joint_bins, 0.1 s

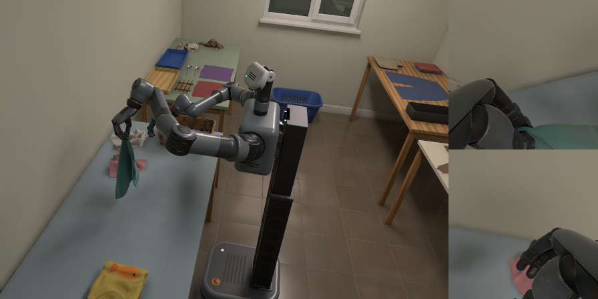R joints 41 69 -49 131 42 -57 91, 553 -88 1065, 5 49 -87, 99 -10 -1, 39, tips 16 19 124, 26 75 125, 6 75 125, -15 75 121. L joints 100 60 -79 102 77 -106 94, 606 181 1221, -16 11 -98, -76 -65 5, 0, tips 17 -38 124, 24 -51 125, 6 -50 125, -13 -48 121. Torso joints 712. Base. Camera 62 1423 2098, 7 -82 -57, -98 -15 9

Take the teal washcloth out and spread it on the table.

126 126 128 129 122 126 135 103 128 128 128 128 128 128 128 128 128 128 128 128 136 126 118 128 128 128 135 0 128 128 128 128 128 128 128 128 128 128 128 128 127 128 128 128
